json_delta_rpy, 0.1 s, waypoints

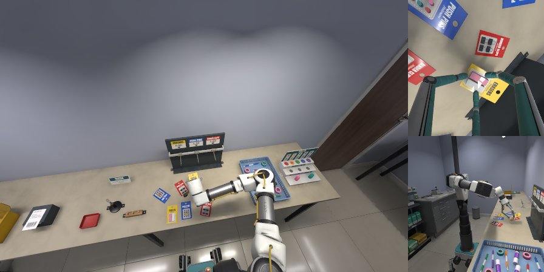R 559 -27 74, 46 -1 -89, 89 11 45, 51, tips 0 -31 199, 28 16 199, -28 16 199. Base. Camera 66 -19 1100, 69 -11 -72, -15 -99 0

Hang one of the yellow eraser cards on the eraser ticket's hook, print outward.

{"arm": {"position": {"x": 6.5, "y": 20.3, "z": 22.0}, "rotation": {"roll": 1.6, "pitch": -15.5, "yaw": -1.2}, "grip": 0.21, "thumb": {"thumb_x": 0.0, "thumb_y": 5.9, "thumb_z": -1.3}, "index": {"index_x": -10.5, "index_y": -5.7, "index_z": -2.5}, "middle": {"middle_x": 10.5, "middle_y": -5.6, "middle_z": -2.4}}, "base": {"forward": 0.1, "left": 0.2, "turn_left": 0.0}}
